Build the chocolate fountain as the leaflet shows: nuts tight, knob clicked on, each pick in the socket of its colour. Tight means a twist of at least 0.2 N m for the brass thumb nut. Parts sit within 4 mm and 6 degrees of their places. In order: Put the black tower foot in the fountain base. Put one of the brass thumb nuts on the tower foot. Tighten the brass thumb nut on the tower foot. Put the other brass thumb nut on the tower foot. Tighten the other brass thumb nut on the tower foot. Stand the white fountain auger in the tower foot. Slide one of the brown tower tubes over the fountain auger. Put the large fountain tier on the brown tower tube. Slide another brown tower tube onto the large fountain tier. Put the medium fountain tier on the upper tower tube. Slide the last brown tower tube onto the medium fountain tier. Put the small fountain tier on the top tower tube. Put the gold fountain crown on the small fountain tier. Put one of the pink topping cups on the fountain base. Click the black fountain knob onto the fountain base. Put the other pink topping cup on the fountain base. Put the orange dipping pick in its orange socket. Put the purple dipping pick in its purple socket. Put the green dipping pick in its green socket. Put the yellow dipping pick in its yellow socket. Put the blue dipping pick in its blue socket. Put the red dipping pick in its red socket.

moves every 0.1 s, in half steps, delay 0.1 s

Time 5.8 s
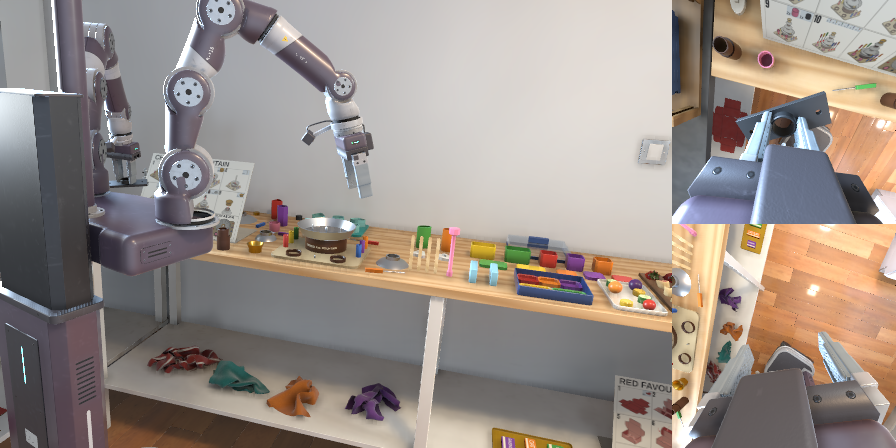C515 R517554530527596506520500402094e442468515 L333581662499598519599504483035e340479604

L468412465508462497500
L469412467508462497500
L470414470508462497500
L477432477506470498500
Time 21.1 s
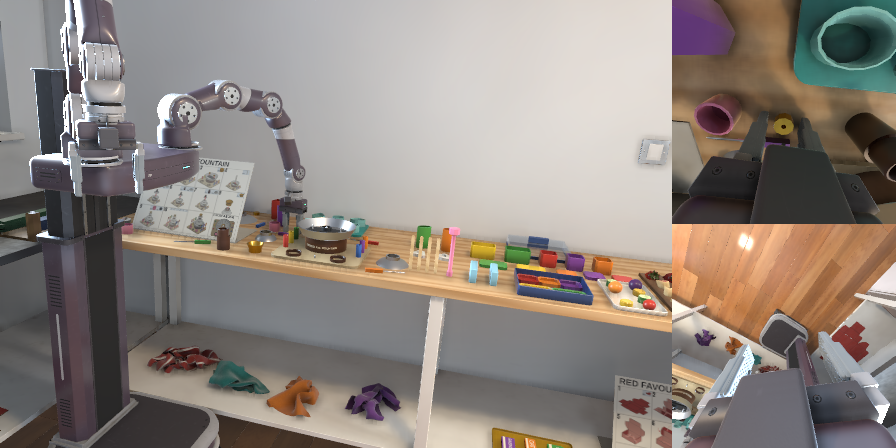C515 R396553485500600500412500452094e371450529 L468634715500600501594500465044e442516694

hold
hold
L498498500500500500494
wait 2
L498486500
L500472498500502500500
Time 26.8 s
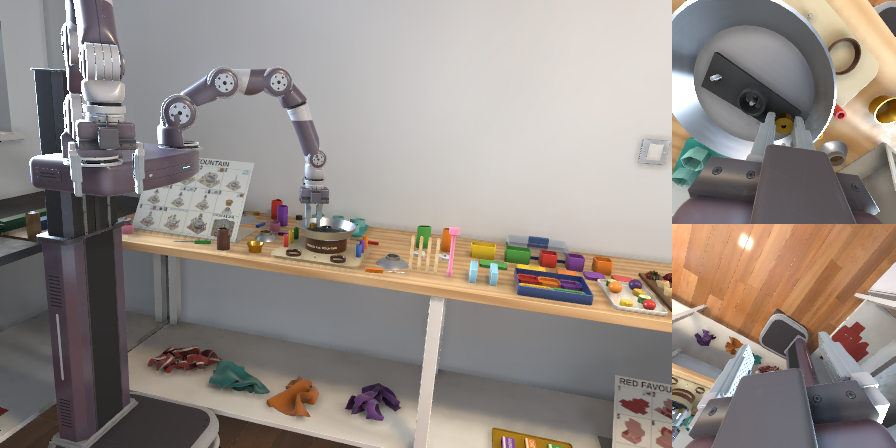C515 R396553485500600500413500452094e371450529 L488614672501600500400501491026e453497663

L498498498500612500500
L496498498500614500500
L496498498500606500510
L496498498502566500507
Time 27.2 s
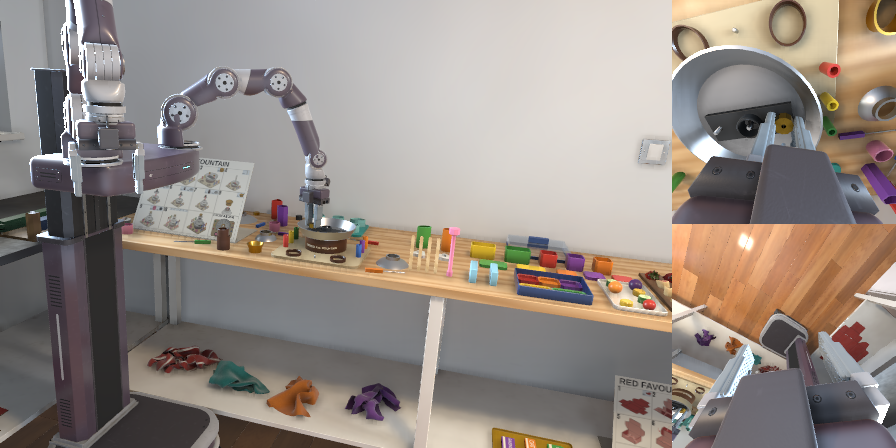C515 R396553485500600500413500452094e371450529 L488614672501600500419501559026e453497663

L496498500502518500500
L498498500500460500500
L498500500500414500500
L498500500500392500500
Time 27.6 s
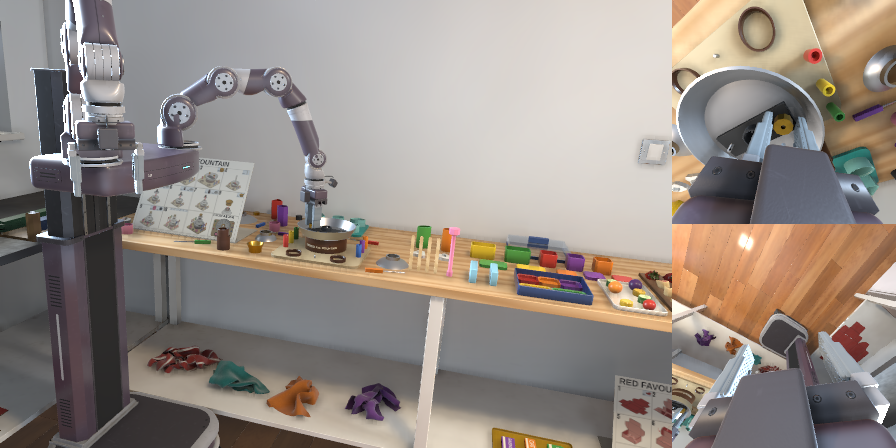C515 R395553484500600500412500452094e371450529 L488614671500600500438500579033e453497663

L498498500500388500500
L498498500500388498500
L498498500500388498500
L498498500500390500500
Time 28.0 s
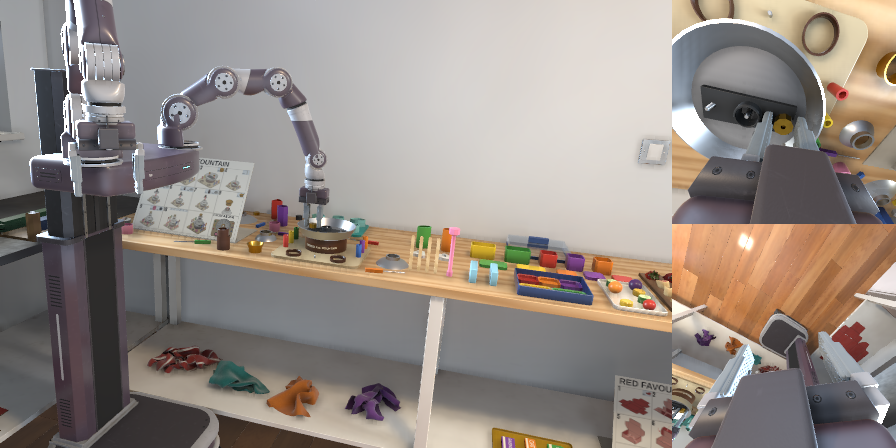C515 R396553484500600500412500452094e371450529 L488614671500600500402500521033e453497663

L500498500500390500500
L500498500500388500500
L498498500500388500500
L498498500500390500500
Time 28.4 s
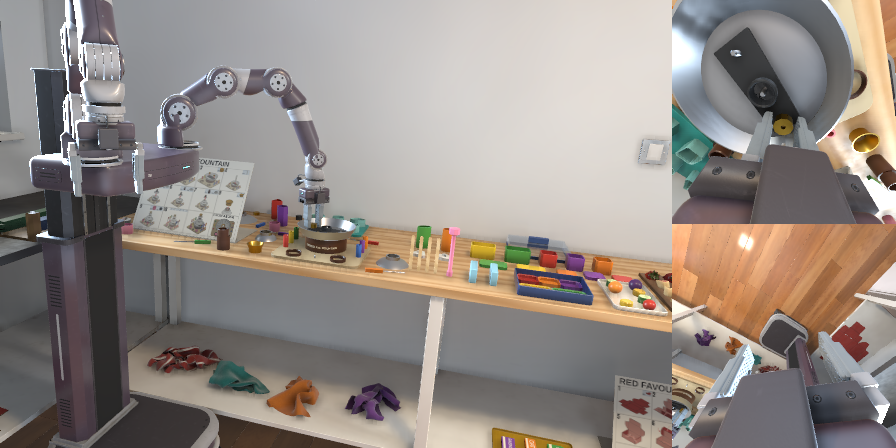C515 R396553484500600500413500452094e371450529 L488615671500600500423501436033e453498663

L498498500500390500500
L498498500500388498500
L498498500500388498500
L498498500500390500500
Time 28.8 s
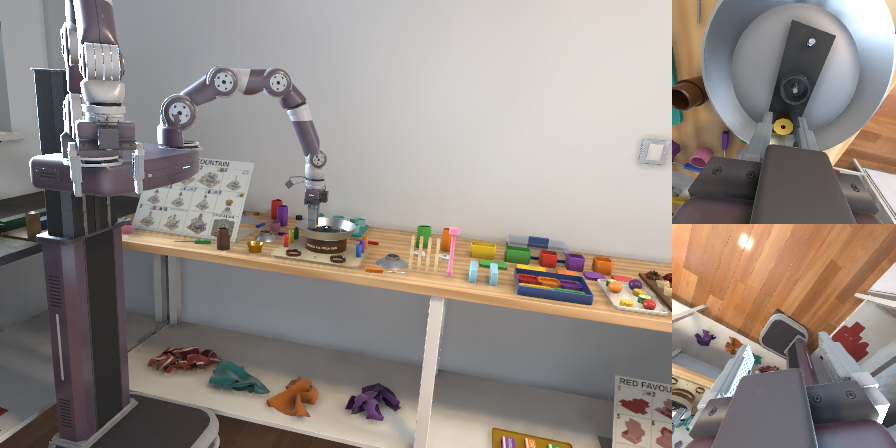C515 R396553484500600500413500452094e371450529 L488614671500600500483500401033e453498663

L498498500500390500500
L498498500500388500500
L498498500500388498500
L498498500500390498500
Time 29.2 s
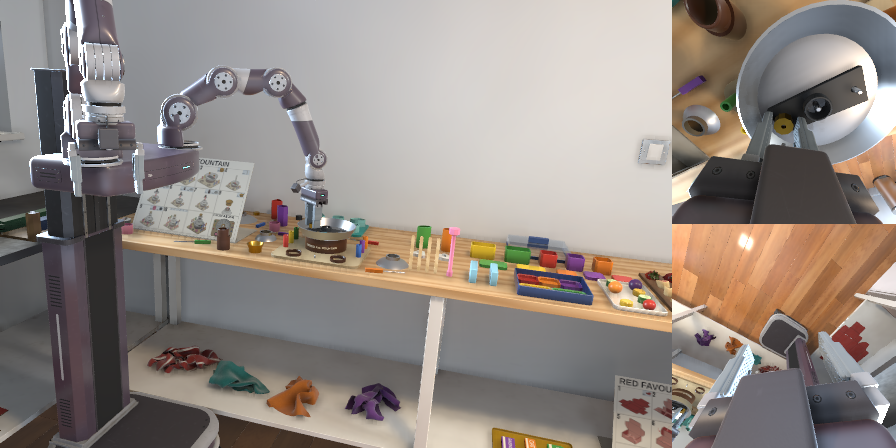C515 R396553484500600500413500452094e371450529 L488614671500600501568500426033e453498663

L498498500500390498500
L498498500500390500500
L498498500500388500500
Re500502500 L500498500500388498500e506496502
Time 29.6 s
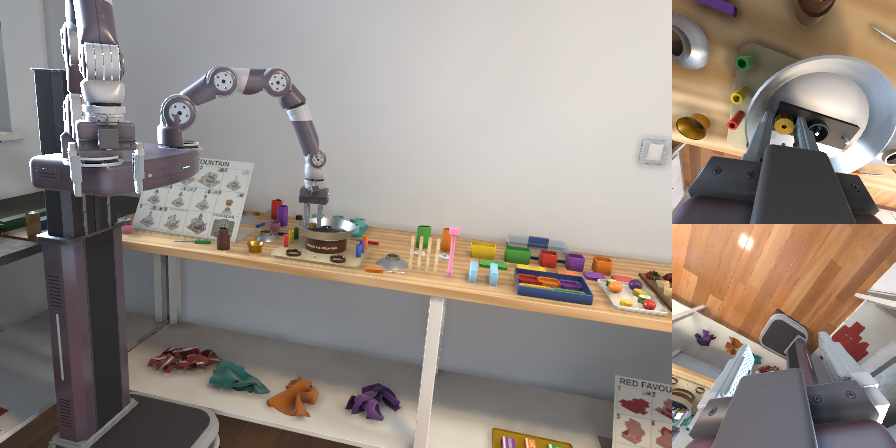C515 R396553484500600500412500452094e371450529 L487614671500600500600500498033e453498663

L500498502500388498500
L496500500500390500500
L498498500500390500500
L498498500500388500500
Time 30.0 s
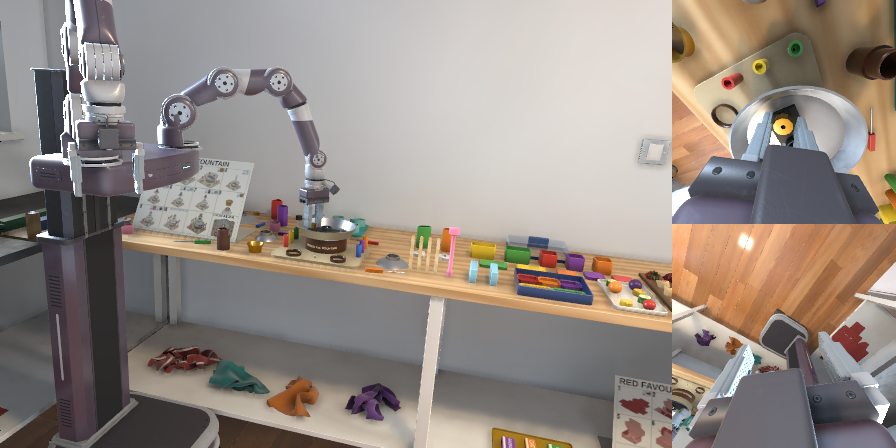C515 R396553484500600500413500452094e371450530 L488614671500600500571500571033e454497663

L498498500500396500483
L498498500500434500500
L498498500
hold
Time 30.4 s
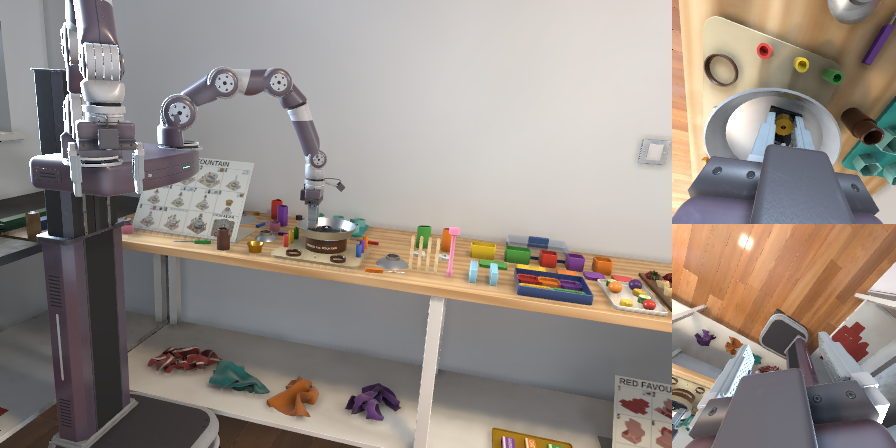C515 R396553484500600500412500452094e371450530 L488614671500600500510500599025e453497663

hold
hold
hold
L498498500500544498500
L498498500500590500500
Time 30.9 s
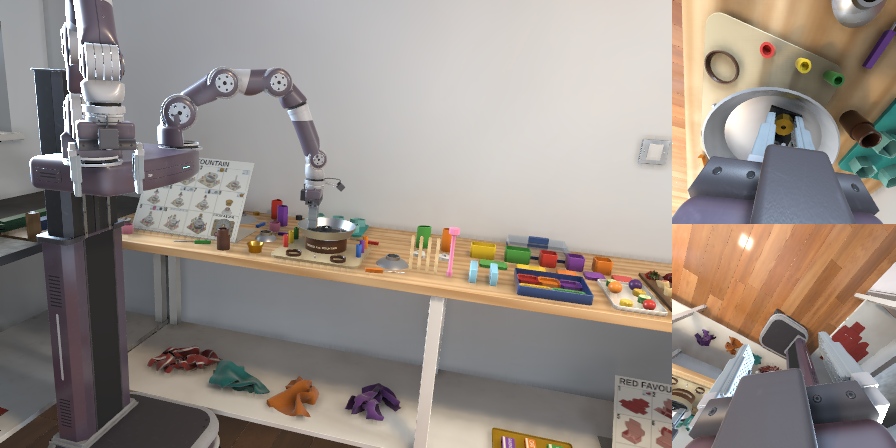C515 R396553484500600500413500452094e371450530 L488614671500600500512500599025e453497663

L498498500500610500500
L498498500500610500500
L498498500500612500500
L498498500500612500500
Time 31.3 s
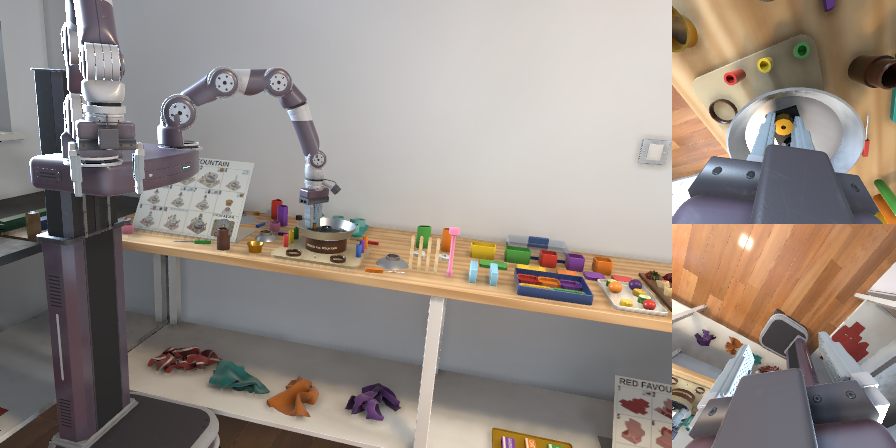C515 R396553485500600500413500452094e371450530 L488615671500600500578500562025e453497663

L498498500500612500500
L498498500500610500500
L498498500500610500500
L498498498500612500500
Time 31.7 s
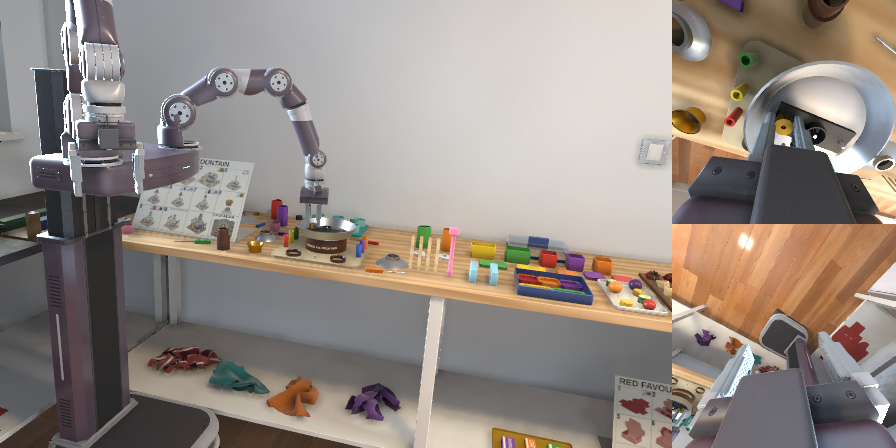C515 R396553485500600500413500452094e371450530 L488615671501600500600499496025e453497663

L498498498500612500500
L496498500500610502500
L496498500500610502500
L496498500500612500500
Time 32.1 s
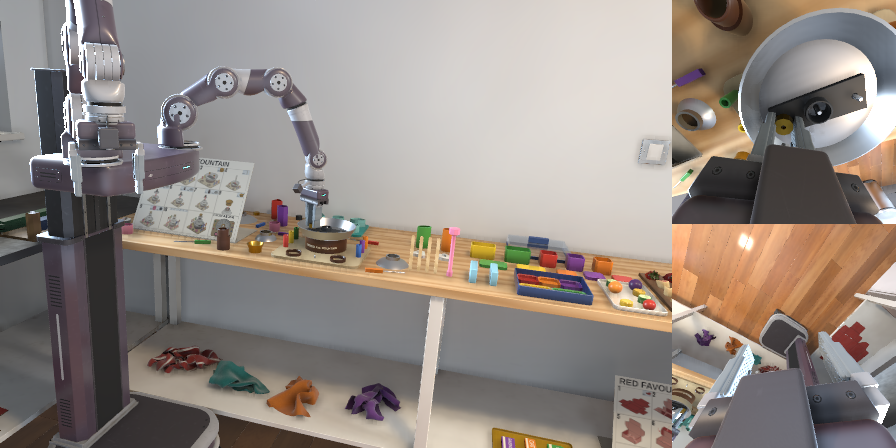C515 R396553485500600500412500452094e371450530 L488615671501600500559500419025e453498663

L496498500500612500500
L496498500500612502500
L496498500500612502500
L496498500500610500500
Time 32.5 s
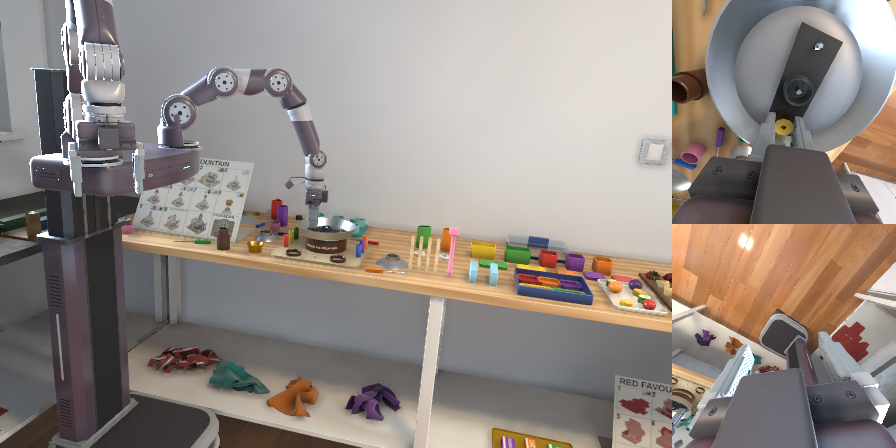C515 R396553484500600500412500452094e371450530 L488615671501600500492500400025e453498663

L496498500500610500500
L496498500502612500500
L496500500502612500500
L496500500500612500500
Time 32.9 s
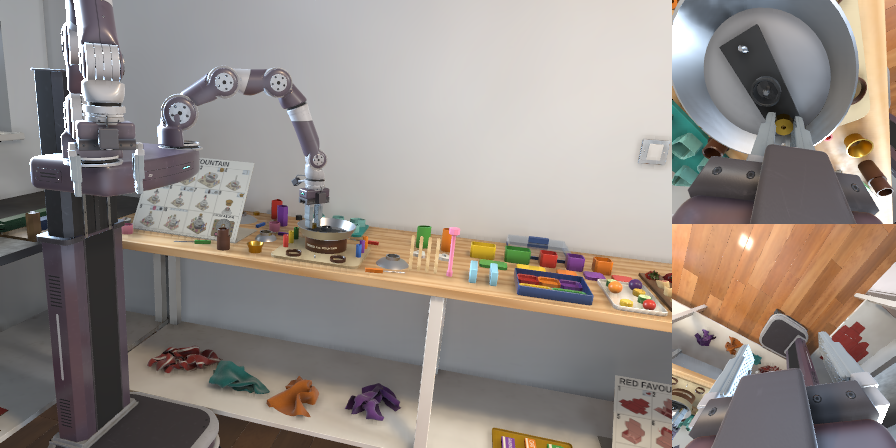C515 R396553484500600500412500452094e371450530 L488615671501600500416501445025e453498663

L496500500500610500500
L498500500500610500500
L498500500500612500500
L498500500500612500500
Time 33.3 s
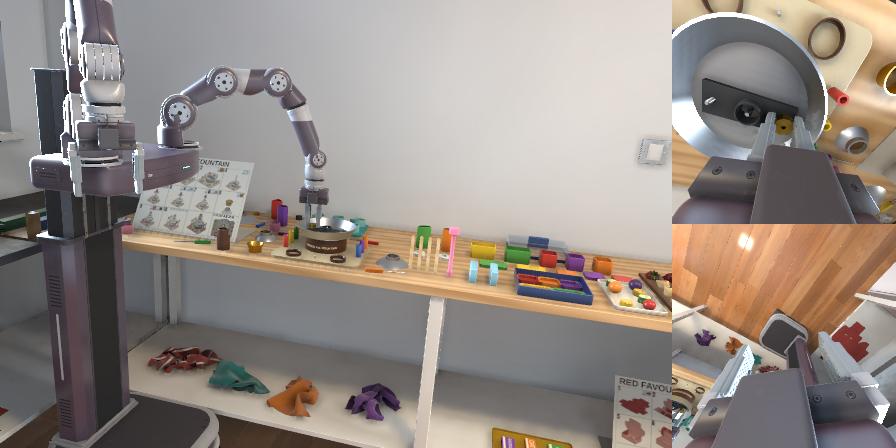C515 R396553484500600500413500452094e371450530 L488615671500600500401500512025e453498663

L498500500502610500500
L498500500500604500510
L498500500500566500507
L498500502500518500500
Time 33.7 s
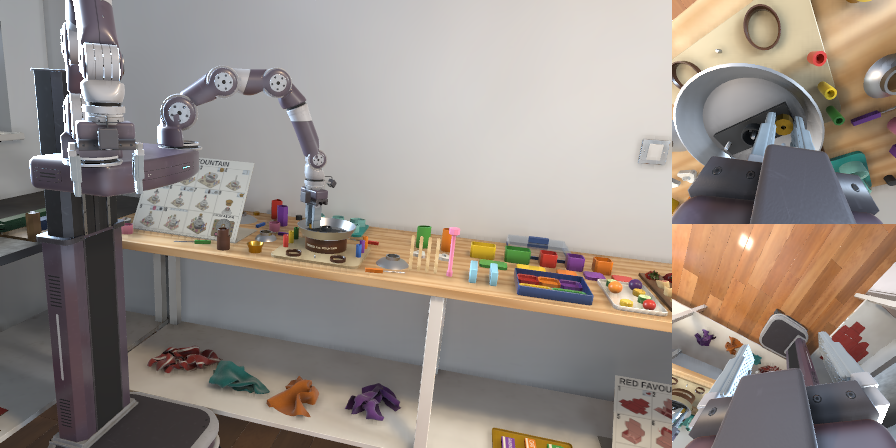C515 R396553484500600500412500452094e371450530 L487615671500600500444500583035e453498663

L498498502500458500500
L498496500500414500500
L498496500500392500500
L498498500500390500500
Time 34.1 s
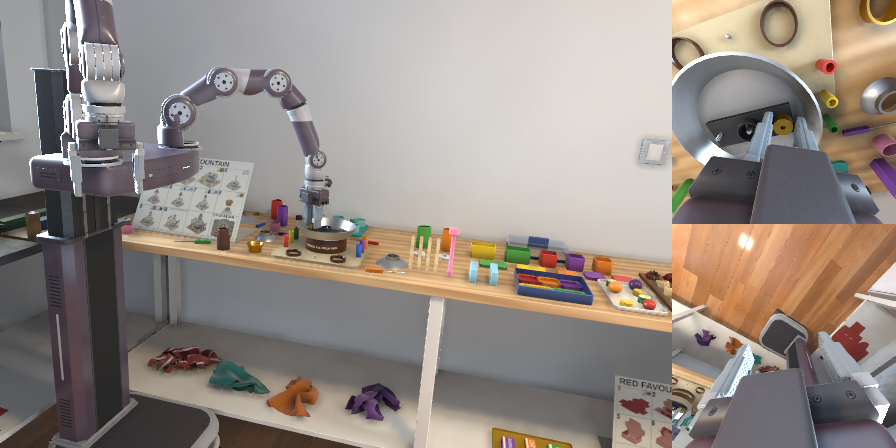C515 R396553484500600500413500452094e371450530 L488615671500600500424500565032e453498663

L498498500500388500500
L500498500500388500500
L500498500502390500500
L498498500502390500500
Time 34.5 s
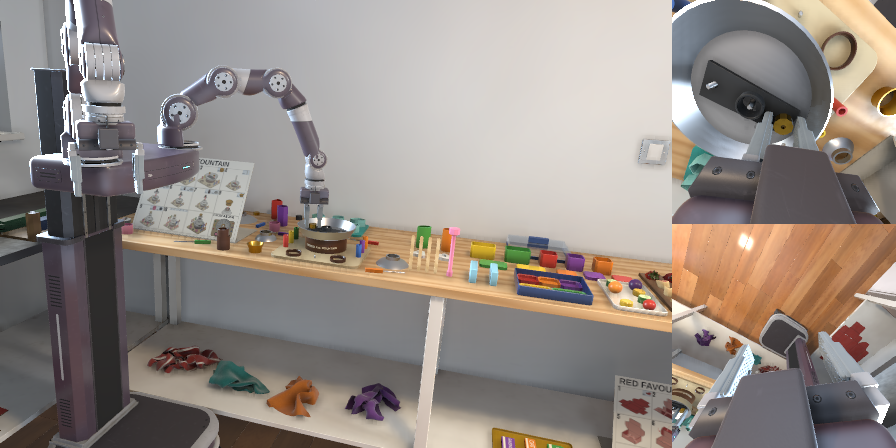C515 R396553484500600500412500452094e371450530 L488615671500600500400500491032e453498663

Re500502500 L498498500500388498500e506496502
L498498500500388498500
L498500500500388500500
L498498500500390500500
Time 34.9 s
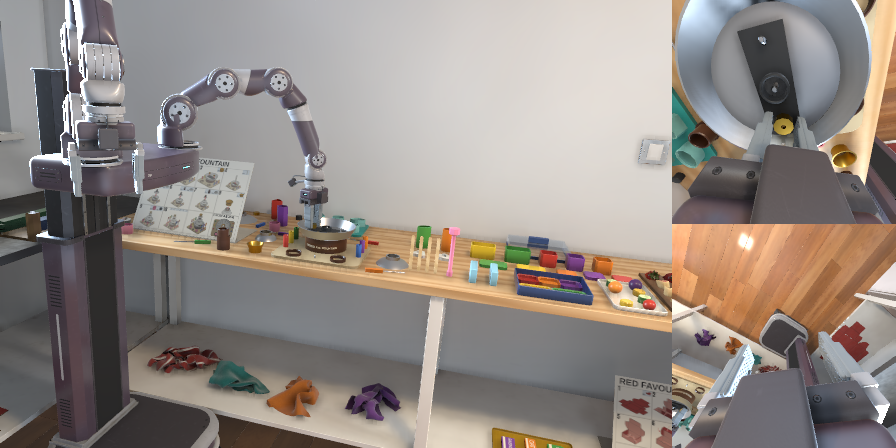C515 R396553485500600500413500452094e371450530 L488615671501600500446501416032e454497663

L498498500500390500500
L496498500500390500500
L498498500500388500500
L498498500500388498500
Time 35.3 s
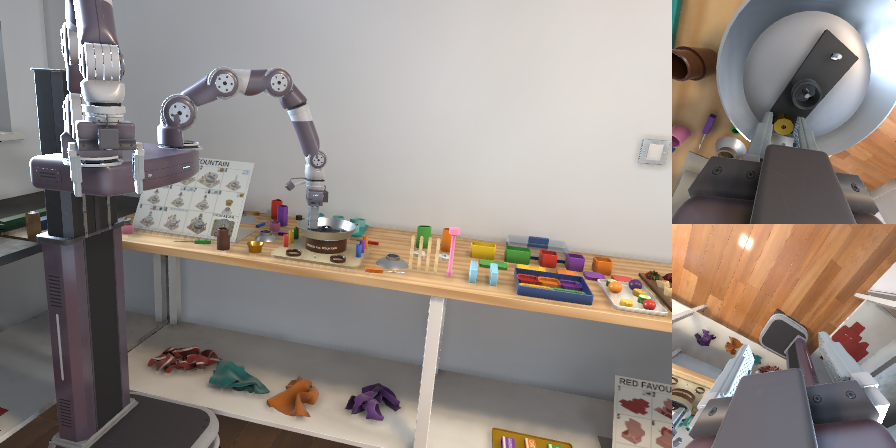C515 R396553484500600500413500452094e371450530 L487615671500600501524501403032e454498663

L498498500500390498500
L498498500500390498500
L500498500500390500500
L500498500500388500500
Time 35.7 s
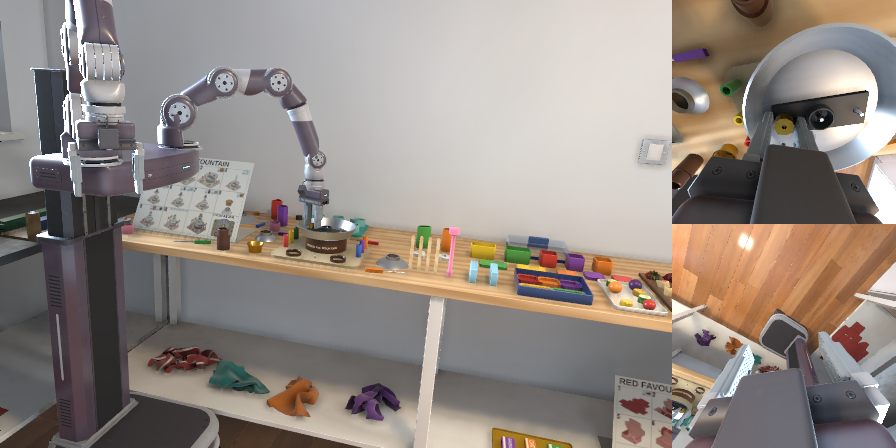C515 R396553484500600500413500452094e371450530 L488615671500600501586500450032e453498663

L498498500500388498500
L498498500500390498500
L498498500500390500500
L498498500500388500500
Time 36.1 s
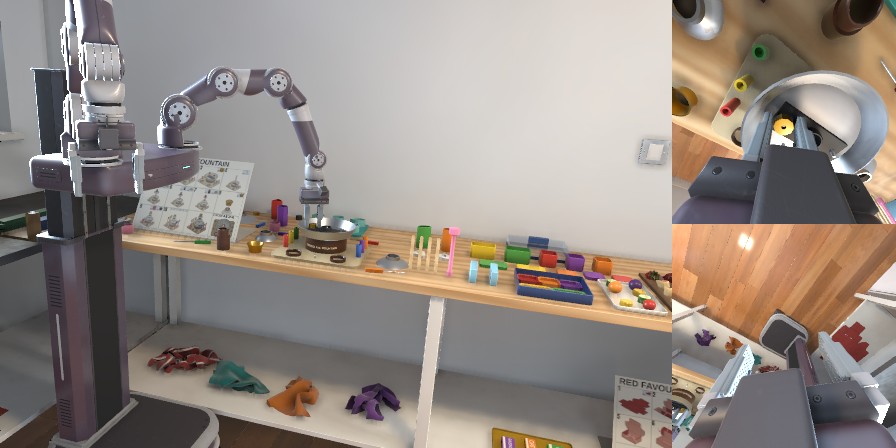C515 R396553484500600500413500452094e371450530 L488615671500600500596500528032e453498663

L498498500500388498500
L498498500500390498500
L498498500500390500500
L498498500500396500483
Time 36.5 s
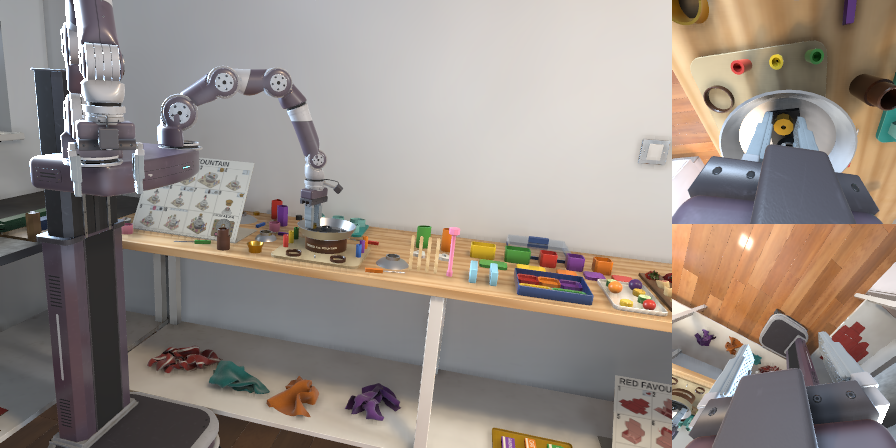C515 R396553484500600500413500452094e371450530 L488615671500600500546500589032e453498663

L498500500500434500500
hold
hold
hold
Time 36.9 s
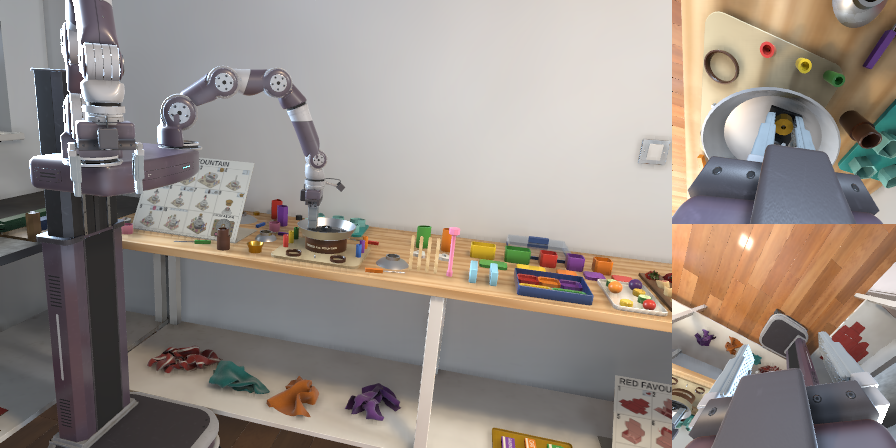C515 R396553484500600500412500452094e371450530 L488615671500600500509500600026e453498663

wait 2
L498500500500544500500
L498500500500590500500
L498500500500610500500
L498500500500610500500
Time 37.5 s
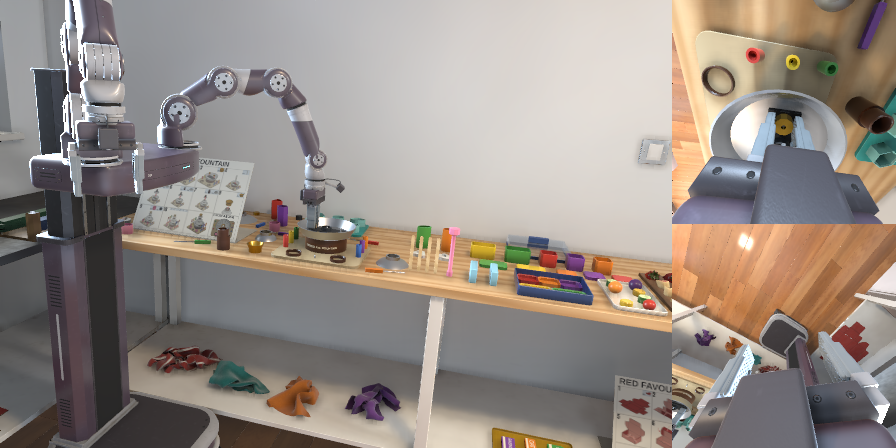C515 R396553484500600500413500452094e371450530 L488615671500600500539500592026e453498663

L498500500500610500500
L498500500500612500500
L498500500500612500500
L498500500500612500500
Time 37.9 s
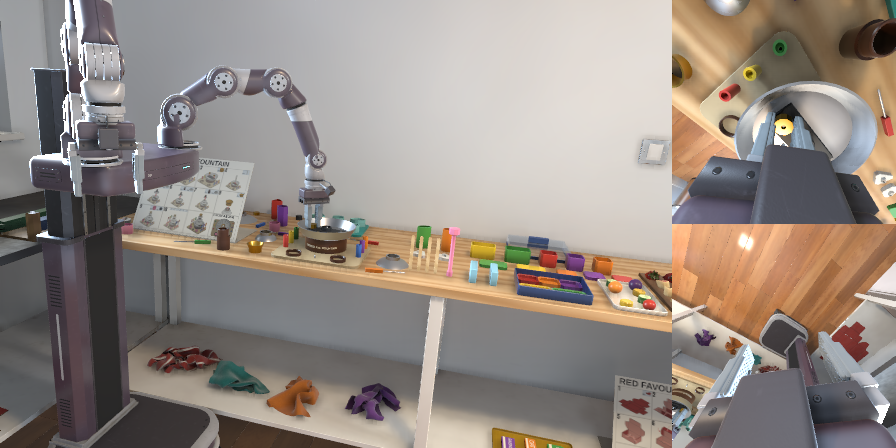C515 R396553484500600500413500452094e371450530 L488615671501600500593499536026e453498663

L498500500500610500500
L498500500500610500500
L498500500500612502500
L498500500500612502500
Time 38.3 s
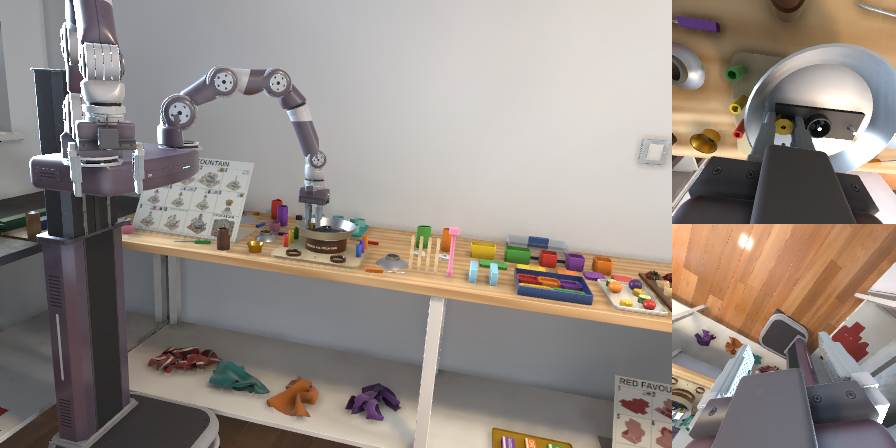C515 R396553484500600500412500452094e371450530 L488615671501600500591499458026e453498663

L496500500500612500500
L496500500500612500500
L496500500500610502500
L496500500500610502500
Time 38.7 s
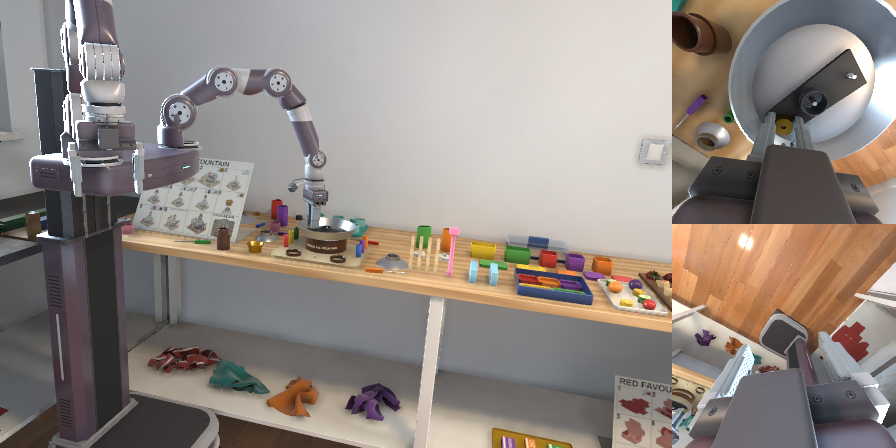C515 R396553484500600500412500452094e371450530 L488615671501600500531500405026e453498663

L496500500500612500500
L496500500500612500500
L496500500502612500500
L496500500502612500500
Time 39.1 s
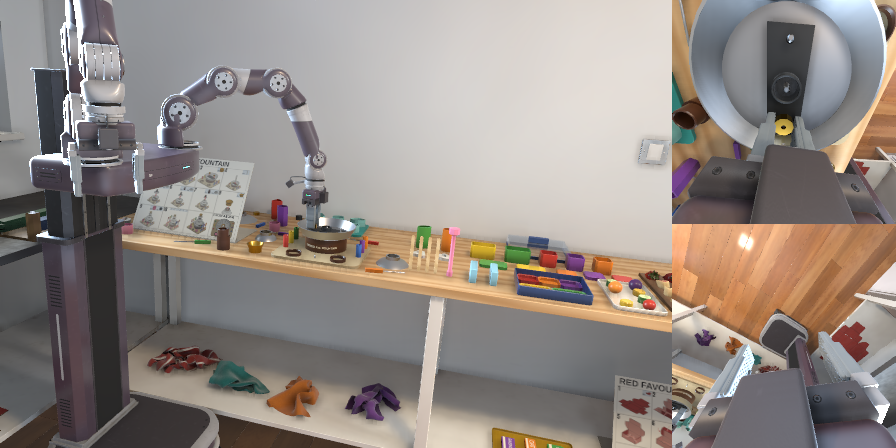C515 R396553484500600500412500452094e371450530 L488615671501600500453500412026e453498663

L496500500502610500500
Re500502500 L496500500500610500500e508498502
L498500500500612500500
L498500500500612500500
